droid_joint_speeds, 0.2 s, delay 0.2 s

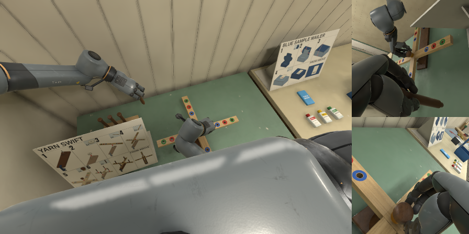R joints -26 11 -38 111 -41 -93 104, 322 -209 113, 1 1 -100, 33 -94 0, 19, tips 10 29 122, 25 67 124, 6 63 123, -14 63 121. L joints 83 50 -118 77 -13 52 31, 528 70 240, 22 -30 -93, 72 69 -5, 8, tips 17 -35 123, 25 -58 124, 6 -62 124, -13 -56 121. Torso joints 857. Base. Head -14 64. Camera 106 -16 791, 42 -11 -90, -25 -97 0

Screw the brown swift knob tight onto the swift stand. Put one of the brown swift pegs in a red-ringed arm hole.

[0.01, 0.00, 0.00, -0.01, 0.00, 0.00, 0.00, 0.95, -0.023, -0.035, 0.011, 0.005, 0.025, 0.009, 0.000, 0.000, 0.000, 0.000, 0.000, 0.000, -0.01, -0.01, 0.00, -0.02, 0.01, 0.01, -0.01, 1.00, 0.000, 0.000, 0.000, 0.000, 0.000, 0.000, 0.000, 0.000, 0.000, 0.000, 0.000, 0.000, 0.000, 0.000, 0.000, 0.00, 0.00, 0.00]
